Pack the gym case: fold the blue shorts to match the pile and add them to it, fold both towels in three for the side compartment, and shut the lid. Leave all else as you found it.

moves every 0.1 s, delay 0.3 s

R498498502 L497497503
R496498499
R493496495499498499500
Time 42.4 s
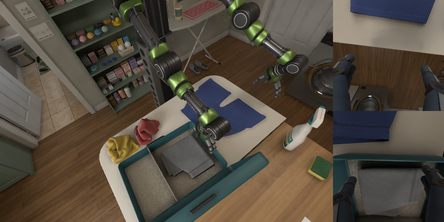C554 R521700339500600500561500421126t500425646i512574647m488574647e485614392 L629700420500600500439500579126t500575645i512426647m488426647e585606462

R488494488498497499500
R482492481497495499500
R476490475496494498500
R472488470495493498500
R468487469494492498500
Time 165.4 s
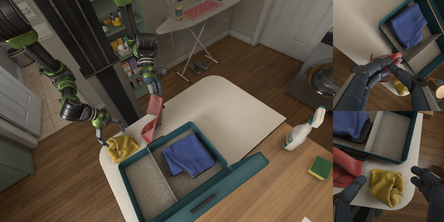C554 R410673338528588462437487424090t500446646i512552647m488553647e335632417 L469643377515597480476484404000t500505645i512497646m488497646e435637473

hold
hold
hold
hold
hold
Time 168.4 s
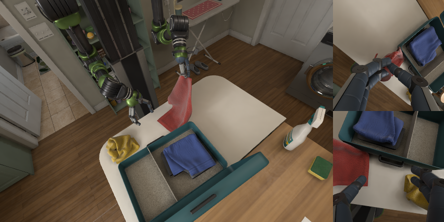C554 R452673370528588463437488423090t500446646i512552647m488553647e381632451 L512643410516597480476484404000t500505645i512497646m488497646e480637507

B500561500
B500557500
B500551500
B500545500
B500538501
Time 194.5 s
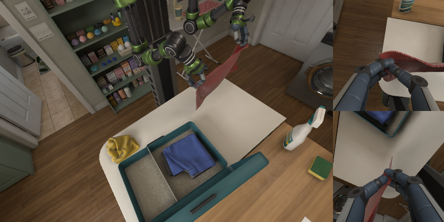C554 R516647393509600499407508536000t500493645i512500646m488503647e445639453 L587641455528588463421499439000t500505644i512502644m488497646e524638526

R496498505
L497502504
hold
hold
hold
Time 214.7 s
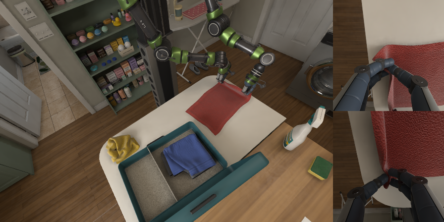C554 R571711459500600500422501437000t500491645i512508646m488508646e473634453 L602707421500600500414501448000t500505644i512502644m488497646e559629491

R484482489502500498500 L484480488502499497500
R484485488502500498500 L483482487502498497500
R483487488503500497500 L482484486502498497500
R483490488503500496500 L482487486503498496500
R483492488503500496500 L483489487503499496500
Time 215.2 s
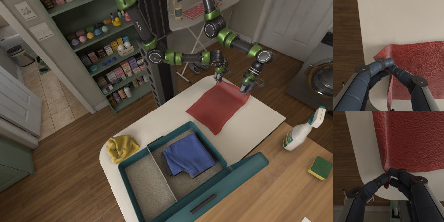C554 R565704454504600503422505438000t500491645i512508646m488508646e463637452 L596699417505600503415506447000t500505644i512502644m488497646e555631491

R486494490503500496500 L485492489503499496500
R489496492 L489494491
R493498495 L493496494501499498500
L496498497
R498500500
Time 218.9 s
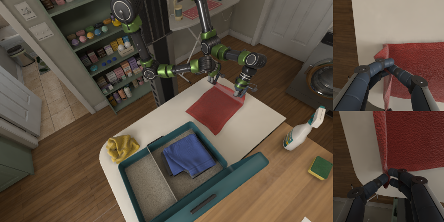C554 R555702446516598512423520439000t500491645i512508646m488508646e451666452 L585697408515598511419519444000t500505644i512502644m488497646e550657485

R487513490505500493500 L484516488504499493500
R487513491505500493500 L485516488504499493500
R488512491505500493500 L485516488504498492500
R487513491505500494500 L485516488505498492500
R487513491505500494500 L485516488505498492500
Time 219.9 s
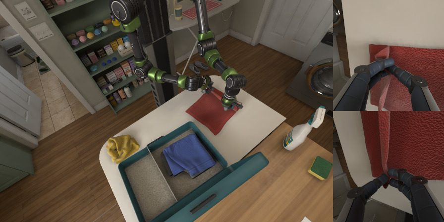C554 R545713438535590526430544443000t500491645i512508646m488507646e439666457 L572712397535590527429545445000t500504644i512502644m488497646e543653475

R490509493503500496500 L490509492503499495500
R493506496502500497500 L493506494502499496500
R495503499 L496504497
hold
R499500501
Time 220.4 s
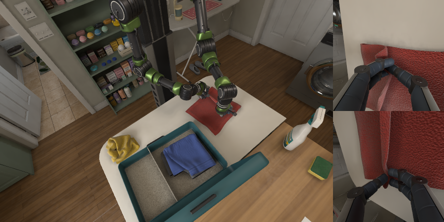C554 R540718434543585532434553446000t500491645i512508646m488507646e437666459 L567717393543584533435554447000t500504644i512502644m488497646e540649469

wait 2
Rt500530480i500477487m500479488 Lt500474482i500514490m500522487
Rt500514491i500491494m500492495 Lt500490493i500500498m500506495
Rt500494498i500508499m500509500 Lt500511500i500482502m500488500
Rt500486500i500514500m500515501 Lt500519502i500480503m500481501
Rt500484501i500515501m500517502 Lt500522502i500480502m500479501
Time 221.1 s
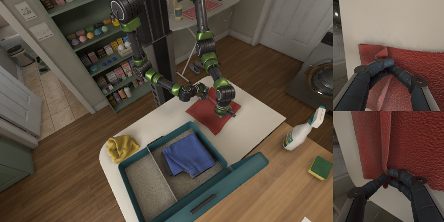C554 R539718434543585532435553447000t500491645i512509646m488507645e437666459 L567718392544584533435555447000t500504643i512499644m488497645e540649468

Rm500511502 Lt500515502i500487502
Rt500496501i500504501m500504501 Lt500505500m500495500
hold
Li500501500m500501500
Lt500495499i500505499m500503499
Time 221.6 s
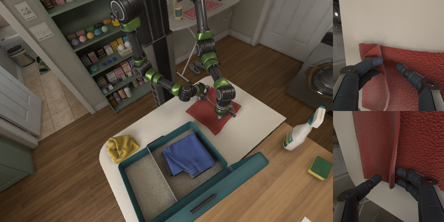C554 R539718434543585532435553446030t500476645i512523646m488522647e437666459 L567718392544584533435554447030t500525645i512479647m488476646e540649468

Lt500491498i500508498m500506499
Lt500491497i500508497m500507498
Lt500503501i500496501m500499501
Lt500506502m500497501
R498499500 L498499500i500493502
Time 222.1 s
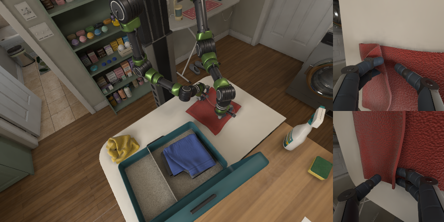C554 R539718434543585532434553446028t500477646i512522647m488522647e437666459 L567718392544584533435554447016t500516643i512486645m488482645e540649468

R496499498499500501500 L496499498499500502500
R492498495498500503500 L492498495498500503500
R488497491496500505500 L489497492496500505500
R485495488495500507500 L486494489494500506500
R483491486493500509500 L485491487492499509500
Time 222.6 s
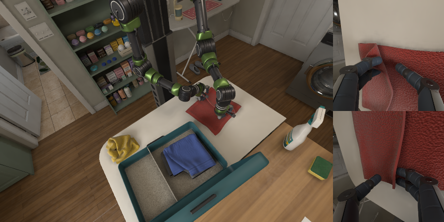C554 R538718432541586531433551446029t500477646i512522647m488522647e437666460 L565718391542585532434552446027t500523645i512479647m488478646e540649468

R482488485492499510500 L485488486491499510500
R482485484491499510500 L485485485491499511500
R483485483491498510500 L486485485491499511500
R483487482492498509500 L486487485492499510500
R482489481493498509500 L487489485493498509500
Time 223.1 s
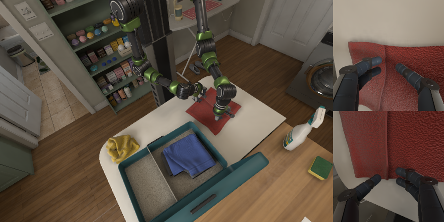C554 R530714426530593523428537441029t500477646i512522647m488522647e436666461 L559714385530593523429538441028t500523645i512478647m488478646e540649468

R481491481494499508500 L487491484493498508500
R481492481494499508500 L487492484494498507500
R481493481494499507500 L487493484494499507500
R481494480494499507500 L487494484494499507500
R481496480494499507500 L488495484493499507500
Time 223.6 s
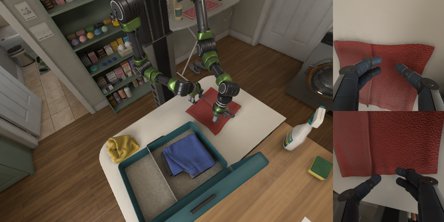C554 R522710418517598513426522436029t500477646i512522647m488522647e438666460 L553710378517598513426521436028t500523645i512478647m488478646e541648467

R482498480494498507500 L488498485494499507500
R482502480495498507500 L487501484495499507500
R483505481495498506500 L488505485496499506500
R485508483496499505500 L489507486496500505500
R488508486497499504500 L491508489496500504500
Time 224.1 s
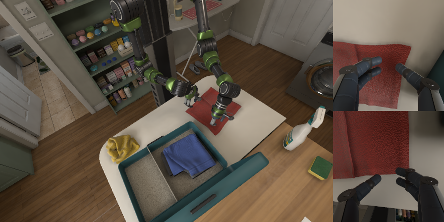C554 R512709407505600505426507433029t500477646i512522647m488522647e440666458 L546709369505600504426507434028t500523645i512478647m488478646e541646464

R491507490497499503500 L492506491
R495505494 L495504495498500502500
hold
R499500500500500501500
L500500501
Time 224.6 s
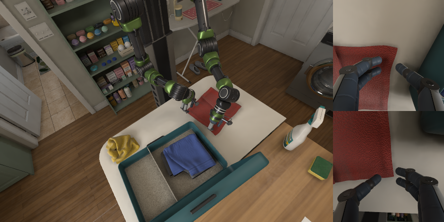C554 R508712402501600501427501432029t500477646i512522647m488522647e441666457 L542712365500600501425501433028t500523645i512478647m488478646e541643461

hold
hold
hold
hold
hold
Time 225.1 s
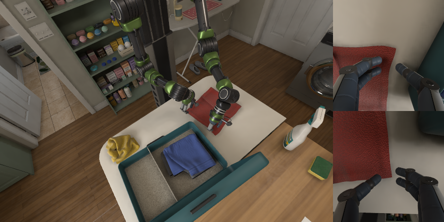C554 R508712402500600501427500432029t500477646i512522647m488522647e441666457 L542712365500600500425500433028t500523645i512478647m488478646e541643461

L500498501
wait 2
R501505502499500500500 L501504502
R501510503 L501509502
R502514503 L501513502
R502514503 L501514501499500500500
R502515503 L501514501
R502514503499500500500 L501513502
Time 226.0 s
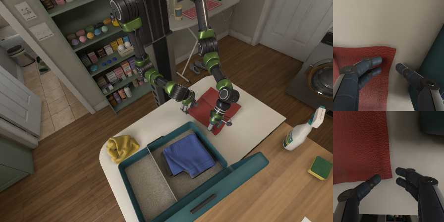C554 R508714402500600500427500432029t500477646i512522647m488522647e441666457 L542714365500600500425500433028t500523645i512478647m488478646e542643460

L500509502
R500504502 L500504502
hold
hold
hold
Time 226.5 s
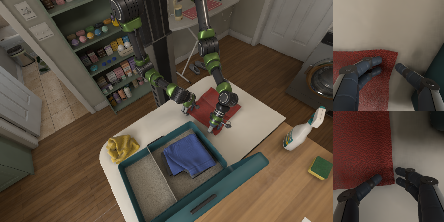C554 R509720403500600500427499432029t500477646i512522647m488522647e441666458 L543720365500600500425500433028t500523645i512478647m488478646e542642459

hold
R500500501 L500500501
R500501501 L500501501
L500501501
R500501501 L500501502
R500501501 L500502502
hold
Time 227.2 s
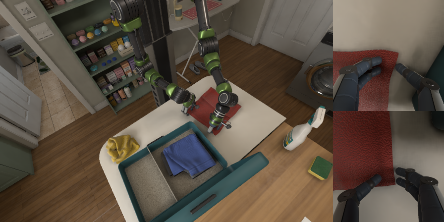C554 R509720403500600500427499432029t500477646i512522647m488522647e441666458 L543720365500600500425500433028t500523645i512478647m488478646e542642459

R500501501
Li500499500
L499501501
hold
hold
Lm500499501
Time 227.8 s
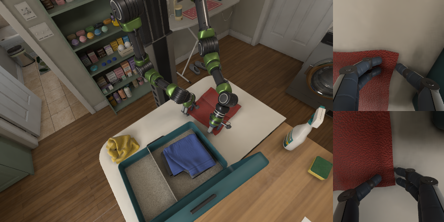C554 R509721403500600500427500432028t500477645i512522647m488522647e441666458 L543721365500600500425500433028t500523645i512478646m488478646e542641459

hold
Rt500504500i500495500m500495500 L500500502500500500500t500496500i500503500m500503500
R501501502t500505500i500494500m500494500 L501501503t500495500i500504500m500505500
R502501503 L502501504t500495500m500505500
R503501503t500505500i500494500m500494500 L503500504t500495500i500504500m500505500
R502501503t500505500i500494500m500494500 L503501504t500495500i500504500m500505500
R503501504i500494500m500494500 L503501504t500495500i500503501m500505500
R503501504t500504500i500494499m500494499 L503501504t500495500i500503501m500505500
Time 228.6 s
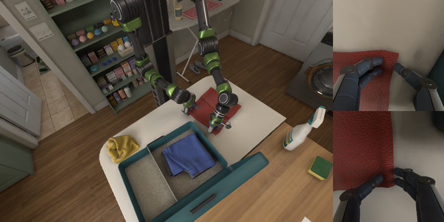C554 R509721403500600500427500432019t500481645i512517647m488517647e441666458 L543721365500600500425500433020t500518645i512481646m488482647e542642459

R503501504t500504500i500494499m500494499 L503501504t500495500i500503501m500504500
R502501504t500504501i500494500m500494500 L502501504t500495500i500504501m500504501
Rt500503501i500495500 Lt500494500i500504501m500504501
Rt500504501i500494500m500495500 L501501503t500494499i500504500m500504500
R500502502t500505500i500493499m500493499 Lt500493499i500505500m500506500
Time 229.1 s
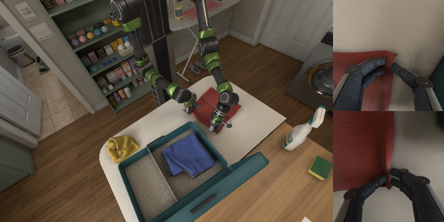C554 R511721404500600499427500432003t500489645i512509647m488509647e441666457 L545721366500600500425500433006t500511646i512489646m488489646e543643461

Rt500501500i500497499m500492499 L500501502t500498499i500505500
Rt500508497i500491497m500492497 Li500505500m500501500
Rt500521489i500481491m500482491 Li500506499
Rt500531480i500472484m500474484 Li500507499m500500499
Rt500535476i500469482m500471482 Li500502499m500502499
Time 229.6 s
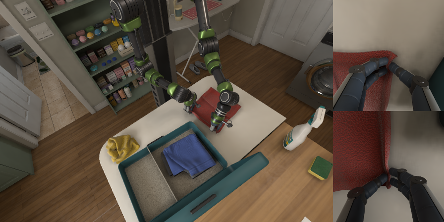C554 R511721405500600499427500432001t500490646i512508648m488507648e441666457 L545721367500600500426500433001t500511647i512493647m488491647e543643461

Rt500534477 Lt500485493i500511495m500511496
R500501501 Lt500473485i500520489m500521490
R501499502 L501499503t500466477i500527484m500527485
R503496504500500500500 L503496504
R506491508 L506491507
R509486511 L509486509
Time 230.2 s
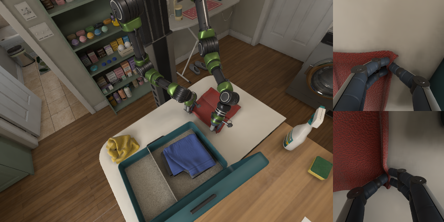C554 R511721405500600499427500432000t500491646i512507647m488507648e441666457 L545721367500600500426500433000t500508645i512494647m488493646e543644461

R511482514 L511481512
R513480515 L513479514t500469479
R514479515 L514478515
R514478515500500501500 L515478515499500501500
R514478515 L515477514499500502500
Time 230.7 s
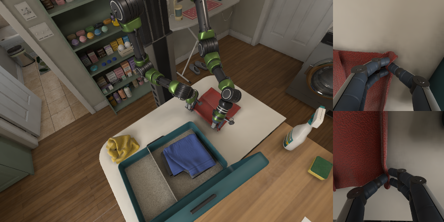C554 R515716408500600499427499432000t500491646i512507647m488507648e440666457 L548716370500600500425500433000t500508645i512494646m488494646e543648467

R514478516499500502500 L515477515498500502500
R515478516 L514476515498500502500
R515479516498500502500 L515477516498500503500
R515480516498500502500 L515479516498501503500
R516482517498500503500 L516482516497500504500
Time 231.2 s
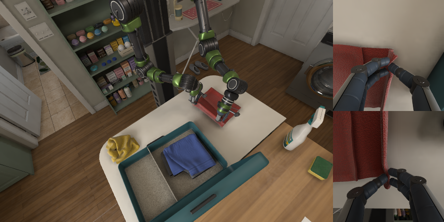C554 R522705415498600498427497432000t500491646i512507647m488507648e442666455 L555706377498600498426497433000t500508645i512494646m488494646e545652473

R517484519498500503500 L517485518497500504500
R518486521497500504500 L518487519496500505500
R519491521497500505500 L518491520495500506500
R519496521496500505500 L518496520495500506500
R519504520496500505500 L518503519495500507500
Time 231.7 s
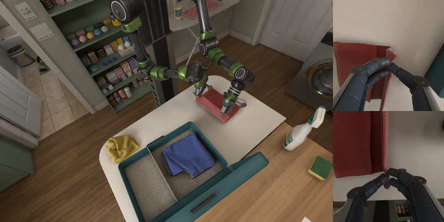C554 R529698421494600495427492432000t500491646i512507647m488507648e447666452 L562699383492600494426490434000t500508645i512494646m488494646e548654479

R518511519496500504500 L518511519495500507500
R517516518497500505500 L517516518494500507500
R517518518496500505500 L517518518494500507500
R517518518496500505500 L516518517494500507500
R516519517496500505500 L515518517495500507500
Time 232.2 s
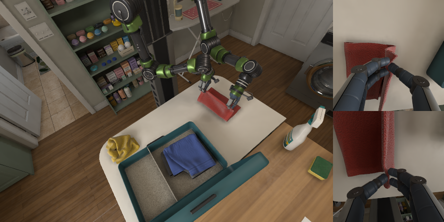C554 R537699429486598489428483433000t500491645i512507647m488507648e454665451 L570699391482597487427478435000t500508645i512494646m488494646e551657486

R515518517496500505500 L515518516494500507500
R515519516496500505500 L514518516494500507500
R516518517496500504500 L515518516494500507500
R515518517496500504500 L515517516495500507500
R514515516497500504500 L514516515495500506500
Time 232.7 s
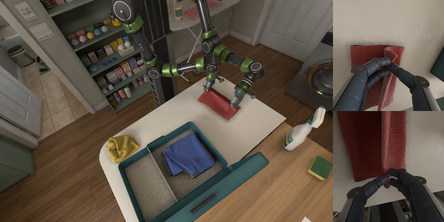C554 R545707436478596484430472435000t500491645i512507648m488507648e462664451 L577708398471593478431464437000t500508645i512494646m488495646e554658491

R512513514497500503500 L512514514496500506500
R510510511498500503500 L509510511496500504500
R507507509 L507507508497500503500
R503504505 L503503505
hold
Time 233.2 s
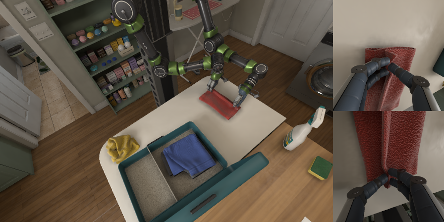C554 R551715443471593479432464436000t500491645i512507648m488507648e470662452 L583715404462588471435453441000t500508645i512495646m488495646e558657493

hold
hold
hold
hold
L499500499
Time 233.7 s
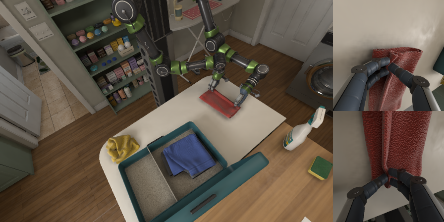C554 R553716444470593478432463437000t500491645i512507647m488507648e472662452 L585716406460587470436450442000t500508645i512495646m488495646e559657493

L498500499
hold
hold
hold
Rt500532478i500471483m500472483 L499499500i500525485m500523487
Rt500521487i500482490m500483490 Lt500481487i500514491m500513492
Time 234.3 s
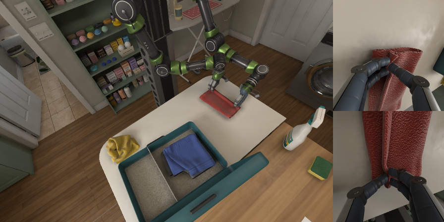C554 R553716444470593478432463437000t500491645i512507648m488507648e471662452 L585717406460587470436450442000t500508645i512495646m488495646e559657493

Rt500498497i500505497m500505497 Lt500504497i500493498m500492499
Rt500480500i500521499m500521499 Lt500521500i500477500m500477501
Rt500477501i500523500m500524500 Lt500525502i500474501m500474502
Rt500477502i500521501m500522501 Lt500523503i500477502m500478502
Rt500490501i500510500m500510500 Lt500510501i500490500m500490500
Rt500498500i500503500m500502500 Lt500502500i500498500m500498500
Ri500499500
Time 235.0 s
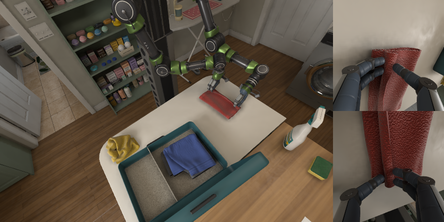C554 R553716444470593478432463436040t500471645i512528647m488528647e471662452 L585717405460587470436450442040t500529645i512472646m488472647e559657493

Rt500501500i500499500
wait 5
R501499502 L501499502501500500500
R503499504500500499500 L503498505502500499500
R507498507501499498500 L507497508502500497500
R509497510502499497500 L510496511503500496500
R513494512503500495500 L512494513505500494500
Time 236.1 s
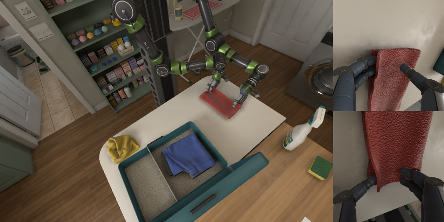C554 R554716445470593478432463437044t500469645i512530647m488530647e472661452 L585716406460587471436451441045t500532645i512470646m488470646e559657493

R514492513505501493500 L513491515507500492500
R515488511506501491500 L512488515509500489500
R513486508507501490500 L510485514510500488500
R508485502507501489500 L503484509512501487500
R503485495506501488500 L496484504513501487500
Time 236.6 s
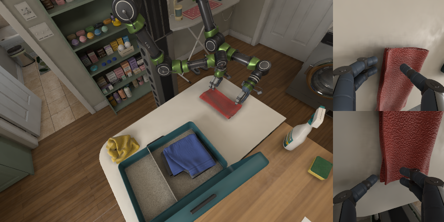C554 R560714450478596483429472435044t500469645i512530647m488530647e473661453 L591714412470593477432462438045t500532645i512470646m488470646e558658495

R499487489505501488500 L489486500513502488500
R497488486504501489500 L485487498511502490500
R495491486503501492500 L485490497509502493500
R495493489502501494500 L487493497507501495500
R497496493 L491496498504500497500
